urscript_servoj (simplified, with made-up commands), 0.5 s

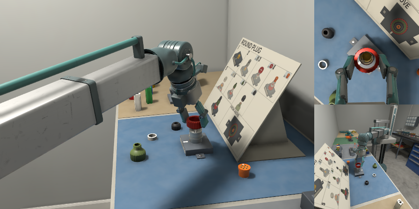R joints 43 94 220 169 0 -71 0, 737 -637 974, 29 -27 -92, -68 -73 0, 51. Torso joints 637. Camera -78 -467 1348, 93 -7 -36, -10 -99 -6
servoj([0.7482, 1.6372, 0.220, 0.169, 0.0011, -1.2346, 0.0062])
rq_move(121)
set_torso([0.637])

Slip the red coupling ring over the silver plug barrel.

servoj([0.7460, 1.6107, 0.219, 0.169, -0.0048, -1.2091, -0.0010])
rq_move(136)
